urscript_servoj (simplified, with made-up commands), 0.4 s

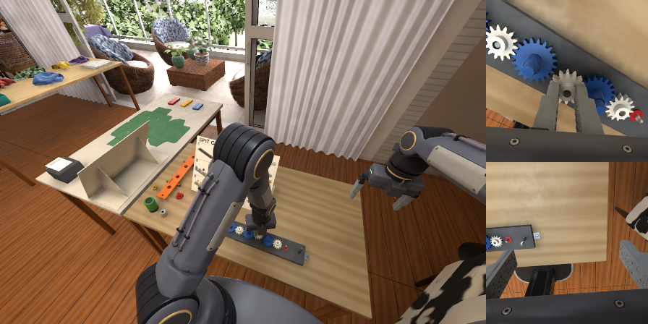R joints -5 22 1 87 -21 74 12, 481 -239 1121, 0 0 -100, 0 -100 0, 110. L joints -36 55 -24 116 3 19 43, 382 81 850, 0 0 -100, 44 -90 0, 16. Torso joints 582. Base. Camera 49 27 1598, 66 25 -71, 35 -94 0
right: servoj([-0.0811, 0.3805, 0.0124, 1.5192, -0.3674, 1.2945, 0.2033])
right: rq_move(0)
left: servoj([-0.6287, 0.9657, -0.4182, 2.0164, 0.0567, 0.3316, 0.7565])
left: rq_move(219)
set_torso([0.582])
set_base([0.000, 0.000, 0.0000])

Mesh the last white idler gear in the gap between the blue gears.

left: servoj([-0.6144, 0.9909, -0.4101, 2.0142, 0.0592, 0.3056, 0.7530])
left: rq_move(255)
